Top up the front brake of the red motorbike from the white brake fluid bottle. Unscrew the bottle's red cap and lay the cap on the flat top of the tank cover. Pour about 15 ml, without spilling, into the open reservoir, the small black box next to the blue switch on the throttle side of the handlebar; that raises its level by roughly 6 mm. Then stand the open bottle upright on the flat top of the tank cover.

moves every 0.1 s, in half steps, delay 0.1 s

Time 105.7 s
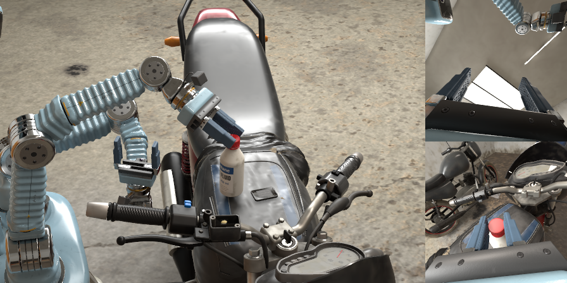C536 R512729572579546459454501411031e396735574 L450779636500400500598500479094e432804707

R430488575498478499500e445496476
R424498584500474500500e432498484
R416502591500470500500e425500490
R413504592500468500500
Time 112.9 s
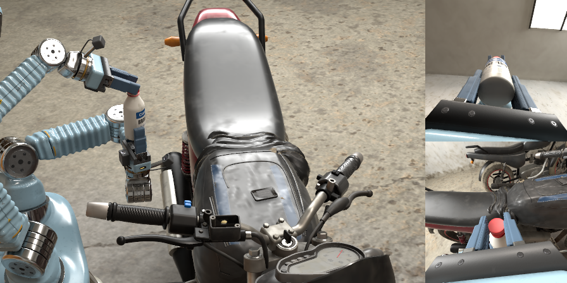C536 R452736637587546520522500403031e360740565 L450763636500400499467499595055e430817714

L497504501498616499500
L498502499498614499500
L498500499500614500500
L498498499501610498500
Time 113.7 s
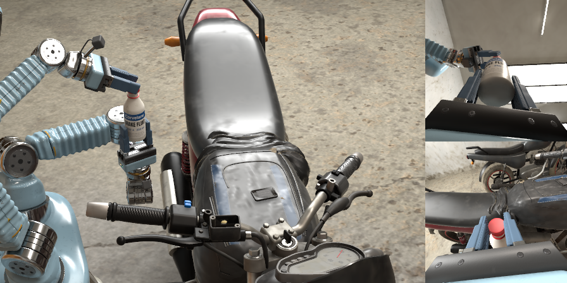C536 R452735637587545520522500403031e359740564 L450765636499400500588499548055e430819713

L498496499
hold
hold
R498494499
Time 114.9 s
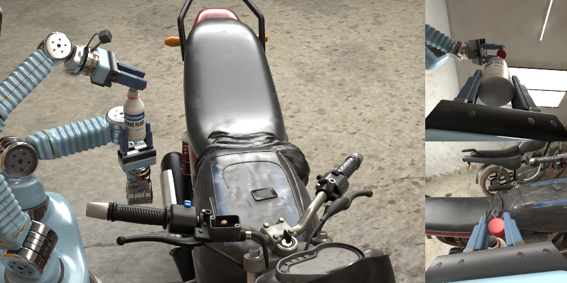C536 R459730632588546516518500402031e364738566 L450765636500400500591500542055e430819713

R594526431500520500500e527494508
R594534431500520500500e527494513
R594542431500520500500
R591544432501520498500
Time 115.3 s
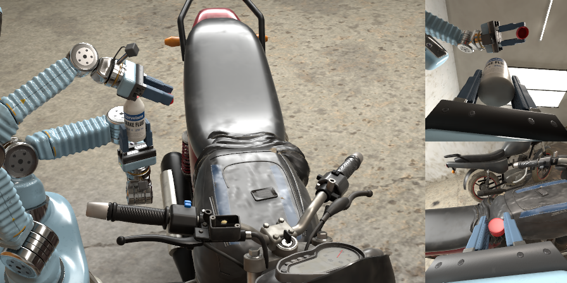C536 R477735619589546504505500400031e369737567 L450765636500400500591500542055e430819713

R590546434501520498500
R591546432500520500500
R590546434500520500500e558494514
R588546435500520500500
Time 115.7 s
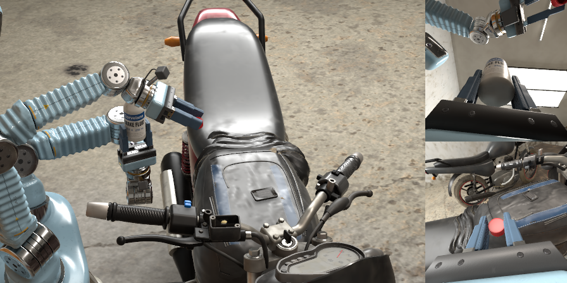C536 R495744606589546492491500400031e378736569 L450765636500400500591500542055e430819713

R583548440499518497500 L497496501
R577552443499516497500
R570552449501512498500
R556550460500510500500
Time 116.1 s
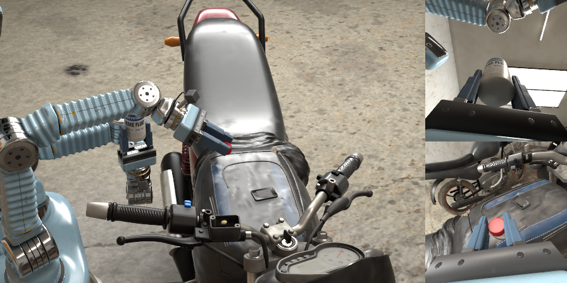C536 R512754594587545481479500402031e389735571 L450765636500400500591500542055e430819713

R543546469500506500500
R526540481500504500500
R513530491
R504518497
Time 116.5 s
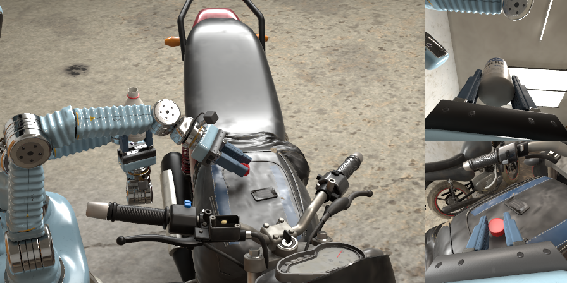C536 R522765587586545476473500404031e396736577 L450765636500400500591500542055e430819713

R500508500
hold
R498502499500500500514
hold
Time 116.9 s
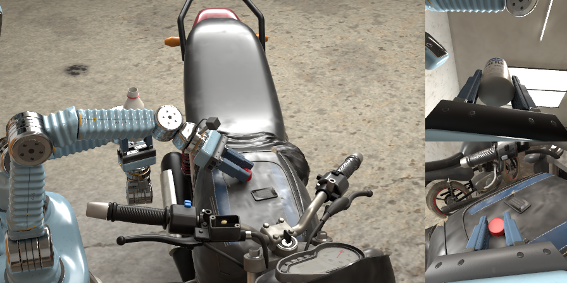C536 R523767587586545476474500404031e396735577 L450765636499400500591499542055e430819713

hold
hold
hold
R497496501
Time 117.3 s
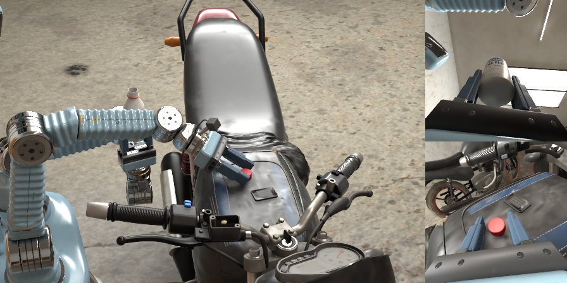C536 R523767587586545476473500404045e396736578 L450765636499400500591500542055e430819713

hold
hold
hold
hold
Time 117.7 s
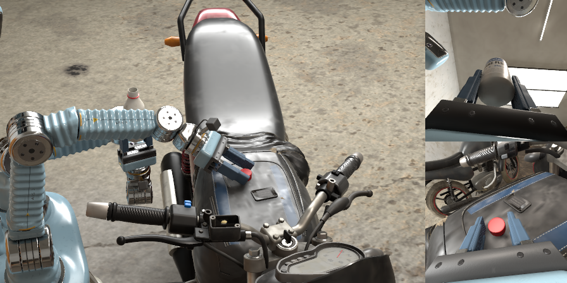C536 R523767587586545476473500404045e396736578 L450765636499400500591500542055e430819713

hold
hold
R495488502500500500504
R490478502500500500507
R478468505500498500500
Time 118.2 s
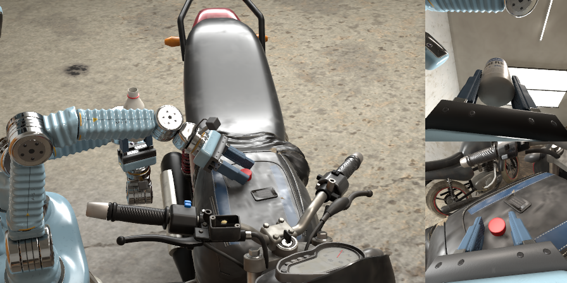C536 R523766587586545476474500404052e396736577 L450765636499400500591500542055e430819713

R464462507500496500504e475498477
R440462514501492498500e449496476
R420466520499488497503e424498482
R400472526499482497500e399500488
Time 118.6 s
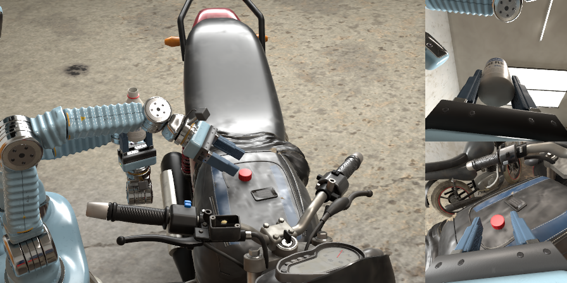C536 R515760589587545480477501403059e390735573 L450765636499400500591499542055e430819713

R386478526499480497503
R382482527501480498500
R379486528501480498503
R379486528499480497500
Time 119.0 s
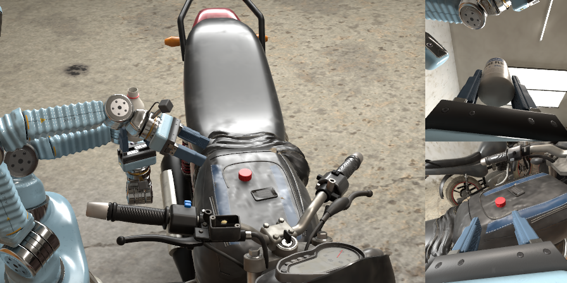C536 R491756595590543493492501400065e364738569 L450765636499400500591499542055e430818713

R379484528499478497503
R381484528500478500500e413544451
R379484528500478500505e421550448
R380484530499480497500e428552447
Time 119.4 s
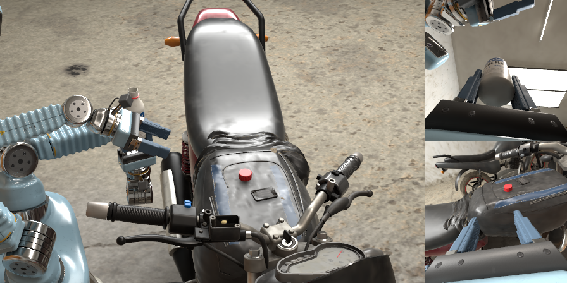C536 R471754600591542505505501400073e350744562 L450765636499400500591499542055e430819713

R383486534499480497511e440552444
R393488545498480499500e457542456
R407492558500482500510
R426494578500484500500
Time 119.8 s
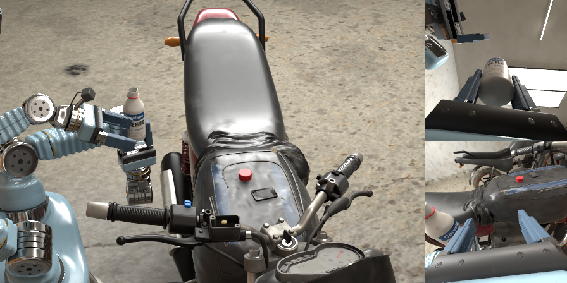C536 R447752609590540518520500402094e336755550 L450765636499400500591499542055e430819713

R439498593501486498500
R457500597499488497500e502488529
R468502589500490500500e503486537
R480502568500492500500e505486531
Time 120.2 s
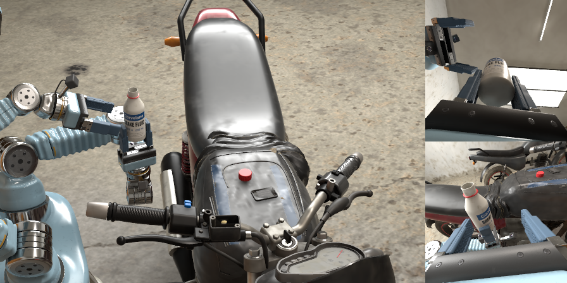C536 R439752624589539525527500404094e336754552 L450765636499400500591500542055e430819713

R486500549
R493498525
R496498509
hold
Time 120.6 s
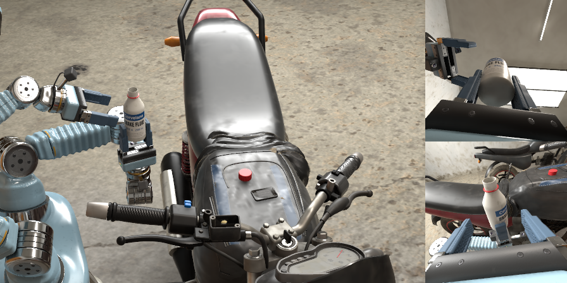C536 R437752632588539527529500404094e336752557 L450765636499400500591500542055e430819713

hold
hold
hold
hold
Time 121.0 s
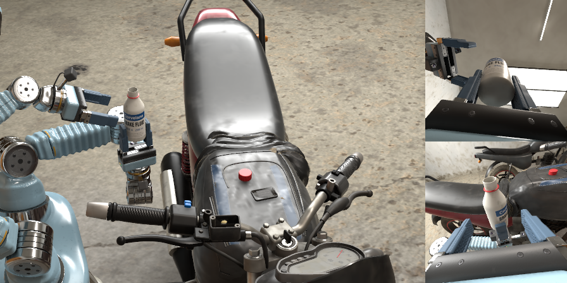C536 R437752632588539527530500404094e336752557 L450765636499400500591500542055e430819713

hold
R508500502500500500493
R518502504
R533506509500498500500
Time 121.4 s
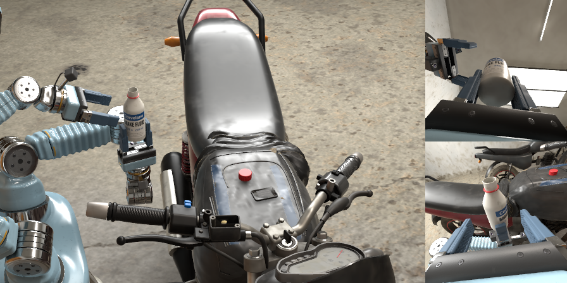C536 R438753632588539527530500405087e336752557 L450765636499400500591500542055e430819713

R545508512500498500493
R552506516
R551504515500500500493
R544502514
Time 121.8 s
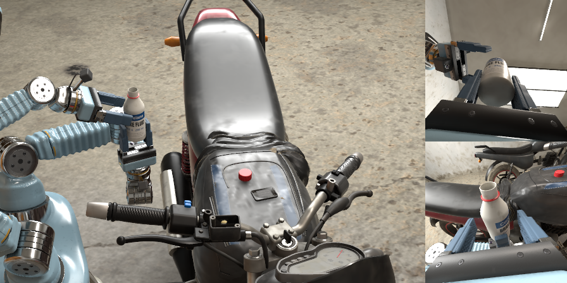C536 R447754635588540528530500405074e341748561 L450765636500400500591500542055e430819713

R539500511501500498495
R529496509
R517496506
R507496503
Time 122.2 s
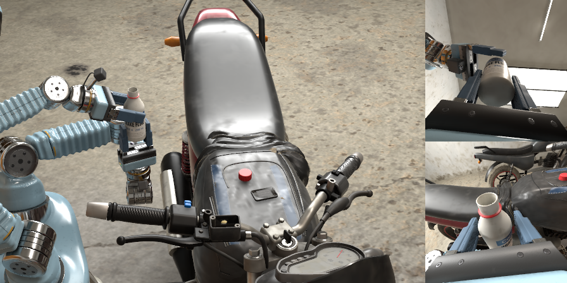C536 R454755637588539528530500405068e346745565 L450765636500400500591500542055e430819713

hold
hold
hold
R498498499500500500493
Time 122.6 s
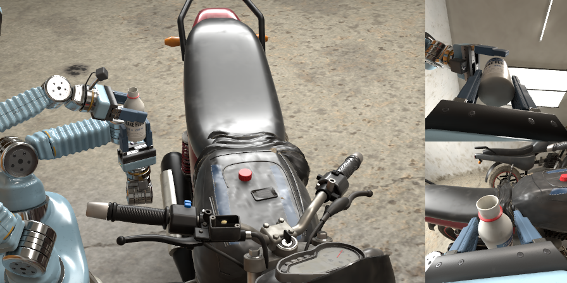C536 R455755638588539528530500405068e347744565 L450765636499400500591500542055e430819713

hold
R498498499500500500493
R498498499500500500493
R498498499500500500493
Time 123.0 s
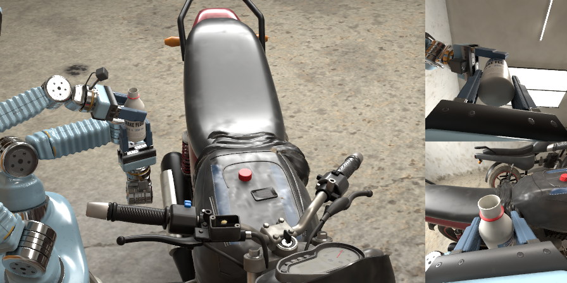C536 R455755638588539528530500405057e347744565 L450765636500400500591500542055e430819713

R498496499
hold
R500496500500500500493
hold
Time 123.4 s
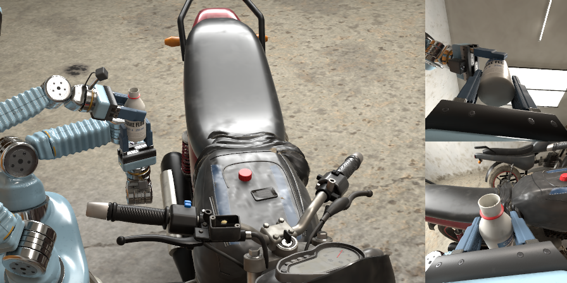C536 R454755637588539528530500405055e347744565 L450765636500400500591500542055e430819713

R500498500500500500504
hold
hold
hold
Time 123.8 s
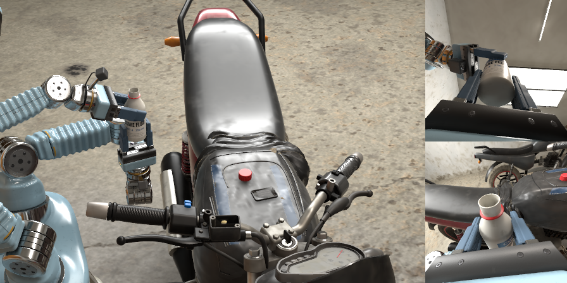C536 R455755637588539528530500405054e347744565 L450765636500400500591500542056e430819713

hold
L496496498501500498520
hold
hold
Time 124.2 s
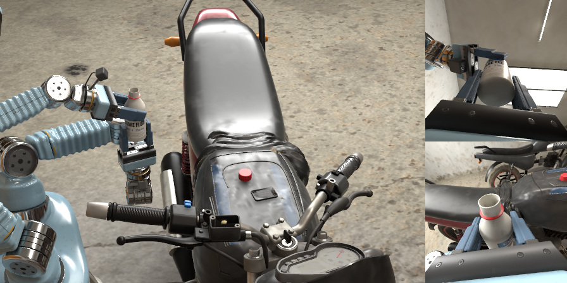C536 R455755637588539528530500405054e347744565 L450765636500400500591500542064e430819713

R497496501500500500504
R496492500 L498502499500500500509
R498484499e499500502 L498510499
R501472494 L498524499500500500509
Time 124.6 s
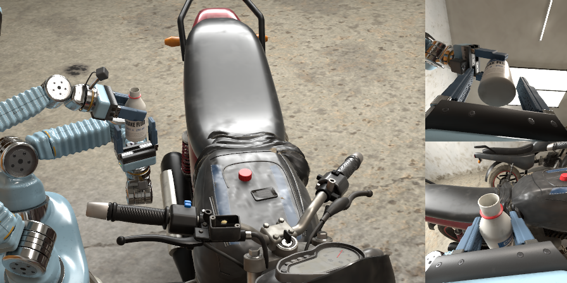C536 R455754638587540528530500405053e348744565 L450765636500400500591500542085e430819713

R506462483 L497538501
R513454462501504498500 L497548501
R523450440502506496500 L500552500
R532452418502510496500 L500546500
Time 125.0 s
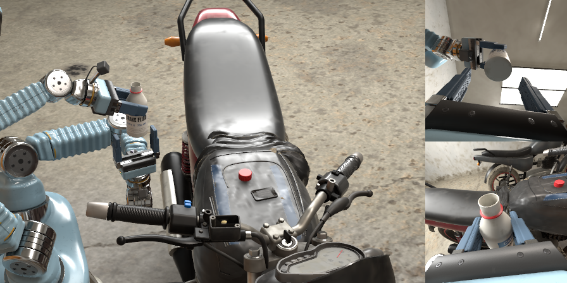C536 R457748633588539527529500404053e349744563 L449773636500400500591500542094e430823713

R539456401502512496500e504504478 L498534499
R544460390500514496500e503504479 L498518499
R546460387500514496500e505502480
R546460387502514496500e510500478 L498500499
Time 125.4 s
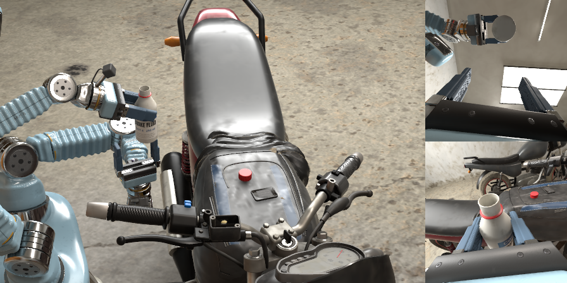C536 R465740614591537521522500402053e350744558 L450779636500400500591500542094e430827713

R546462387502514496500e513500482
R548462388502516496500e518498486
R552462389503518495500e521494492
R557462392506520492500e524490500
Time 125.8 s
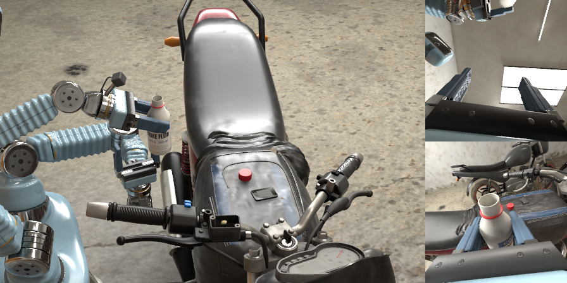C536 R474733592593535513513501401053e353744554 L450780636500400500591500542094e430827713

R563464393507524490500e529486509
R569466395510526489500e536482517
R572466401510528487500
R572466401511530485500
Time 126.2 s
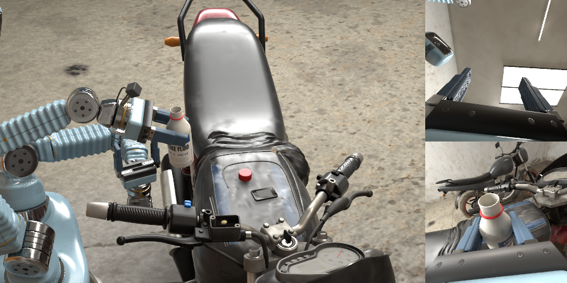C536 R487727571596529500498506400053e359742554 L450780636500400500591500542094e430827713

R575466400511532485500
R573466400511532485500
R572468401511530485500
R570468402511530485500
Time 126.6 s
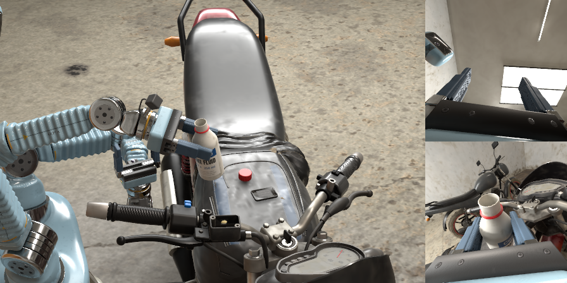C536 R502721552596522482478515403053e370738558 L450780636500400500591500542094e431827713

R568468406513530486500
R560472413516528485500
R548478425519528482500
R535484439522528481500
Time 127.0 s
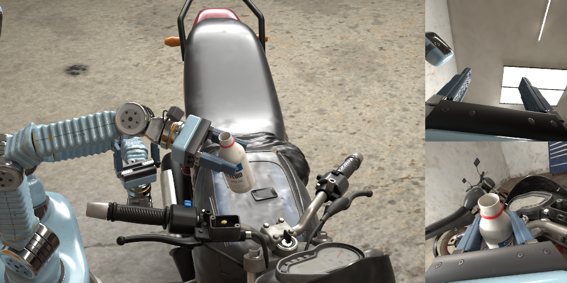C536 R515717533592517465462526411053e385737557 L450780636500400500591500542094e431827713

R522488453526526481500
R514492460529524480500
R511494463529524480500
R510496465529524480500
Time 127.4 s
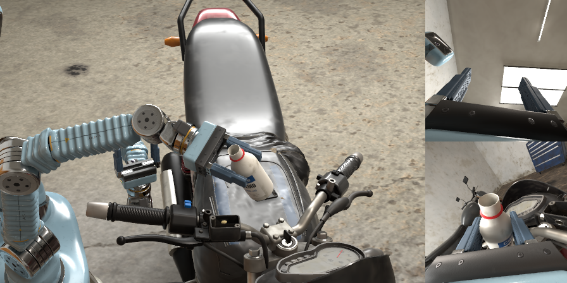C536 R520716524587513452452545425053e394738555 L450780636500400500591500542094e430827713

R508498464531526481500
R508498464531524481500
R509498467529524480500
R510498465529524480500
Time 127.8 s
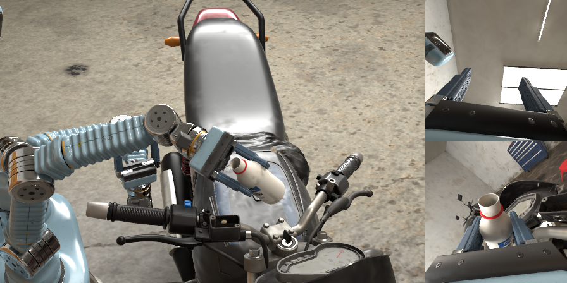C536 R522716516580514441448565445053e401740551 L450780636500400500591500542094e430827713

R509498467529524480500
R508498464529524480500
R507498466529524480500e564530481
R508498468528524482500
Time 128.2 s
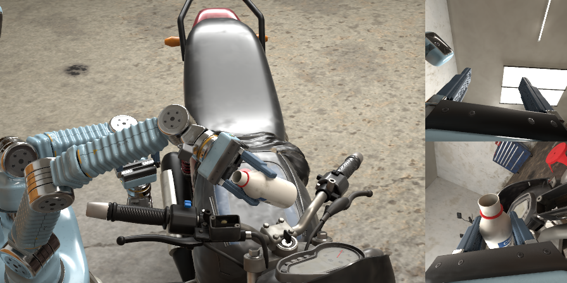C536 R525717509571517432450580468053e411744547 L450780636500400500591500542094e430827713

R505498469525522483500
R506498478519516487500
R500496485513512491500
R499496493507506494500
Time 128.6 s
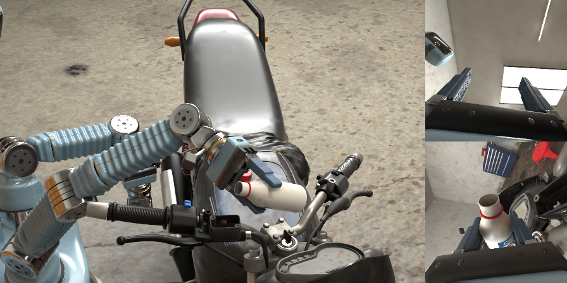C536 R526717504564522426455588488053e423750546 L450780636500400500591500542094e430827713

R498496499
R497496501501500498500
hold
hold
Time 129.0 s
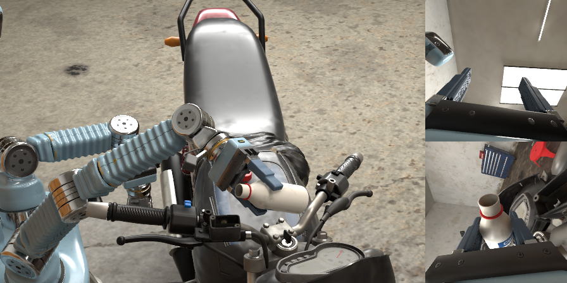C536 R526717503563523425456590491053e425751547 L450780636500400500591500542094e430827713

hold
hold
R496494503 L498496504
R494494504
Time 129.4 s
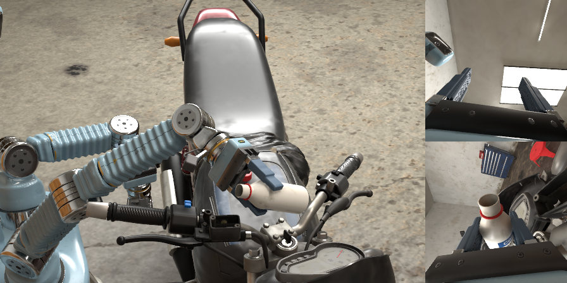C536 R527717503563523425456590491053e425751547 L450780636500400500591500542094e430827713

hold
L497498501
hold
hold
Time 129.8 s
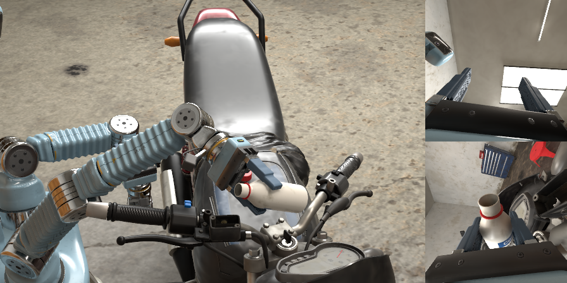C536 R526717503563523425456590491053e425751547 L450780636500400500591500542094e430827713

R496502505510506493500
R492512507521510488500
R490518507528512487500
R488518501529510489500
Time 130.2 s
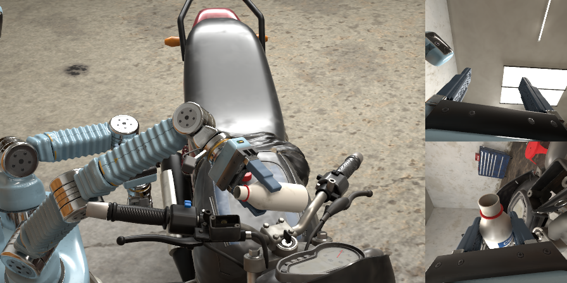C536 R526719504561526425460592500053e426751547 L450780636500400500591500542094e430827713

R489516499527508490500
R489514499525506489500
R487512499522506490500
R487508499518504491500
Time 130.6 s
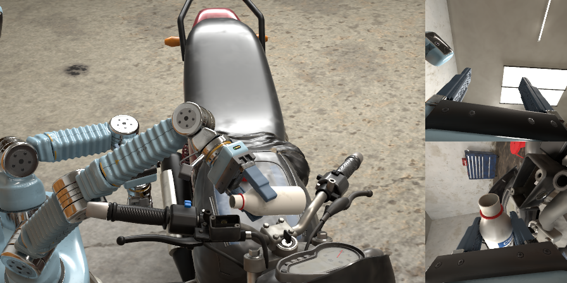C536 R524723504559536427467593519053e427752548 L450780636500400500591500542094e430827713

R491502500512502492500
R493498501508500493500
R496496503504500495500
hold
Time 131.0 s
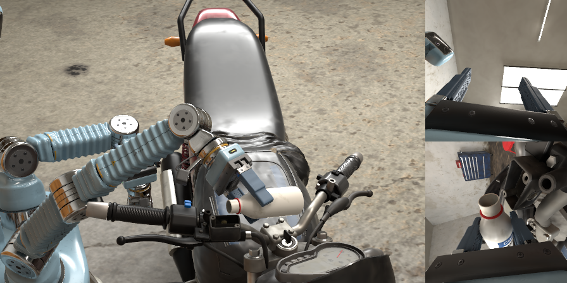C536 R523724503560539430472592527053e425751547 L450780636500400500591500542094e430827713

hold
hold
hold
hold
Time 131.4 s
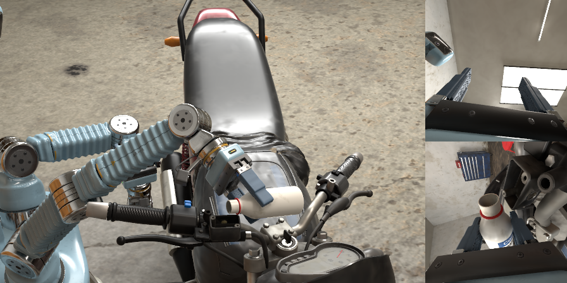C536 R523724504560539430472592527053e425751547 L450780636500400500591500542094e430827713

hold
hold
hold
hold
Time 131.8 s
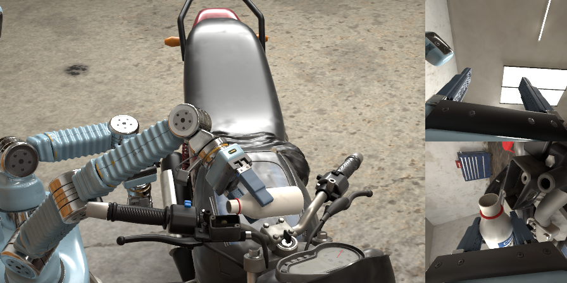C536 R523724504560539430472592527053e425751547 L450780636500400500591500542094e430827713

hold
hold
hold
hold
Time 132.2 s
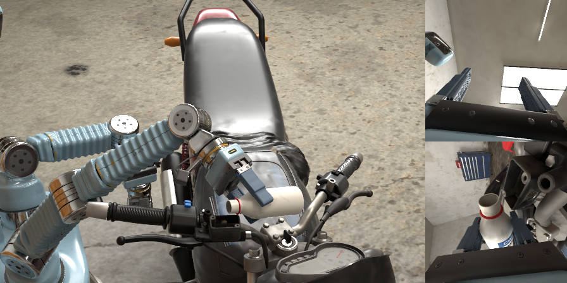C536 R523724504560539430472592527053e425751547 L450780636500400500591500542094e430827713

R497494501503500493500
R496494500506500487500
hold
hold
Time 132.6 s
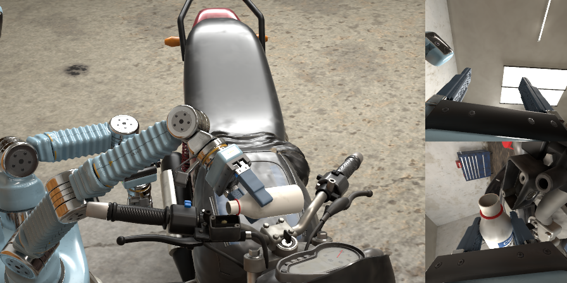C536 R523724503561537430476593529053e424750546 L450780636500400500591500542094e430827713

hold
hold
hold
hold
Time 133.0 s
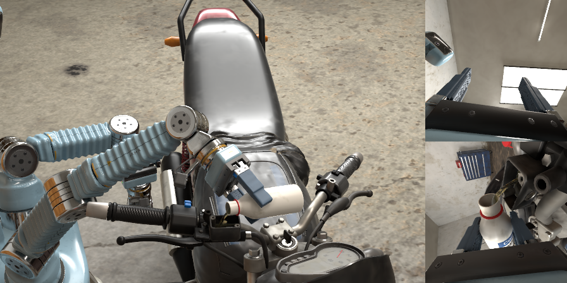C536 R523724503562537431477593529053e423750545 L450780636500400500591500542094e430827713

hold
hold
hold
hold
